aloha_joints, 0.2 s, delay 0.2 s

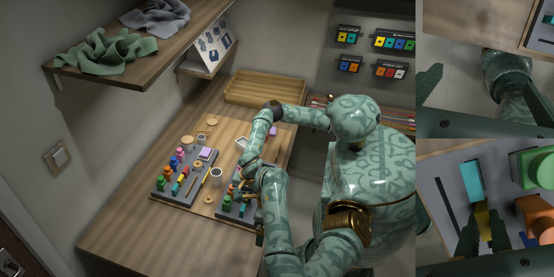R joints 104 2 -94 95 -121 104 -29, 424 68 73, 0 0 -100, 100 0 0, 15. L joints 145 70 -100 139 164 -122 112, 318 266 230, 0 0 -100, 0 -100 0, 110. Torso joints 236. Base. Camera 267 797 1058, 29 -68 -67, -93 -37 -3
[2.534, 1.215, -1.753, 2.429, 2.863, -2.123, 1.963, 1.00, 1.822, 0.027, -1.643, 1.658, -2.115, 1.808, -0.506, 0.14, 0.236, 0.000, 0.000, 0.000]

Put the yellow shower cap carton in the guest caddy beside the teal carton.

[2.533, 1.214, -1.753, 2.428, 2.863, -2.123, 1.963, 1.00, 1.815, 0.026, -1.648, 1.655, -2.119, 1.802, -0.506, 0.12, 0.236, 0.000, 0.000, 0.000]
